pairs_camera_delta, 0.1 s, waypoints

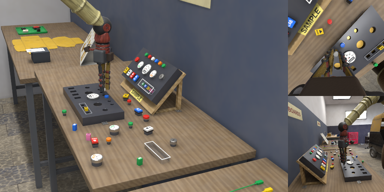R -187 -46 1694, -2 92 38, -37 35 -86, 17. Camera 1545, 2 -92 -38

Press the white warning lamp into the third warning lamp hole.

position x=+0 y=+0 z=-1 rotation rx=-0.1 ry=-0.3 rz=-0.2 grip=-17
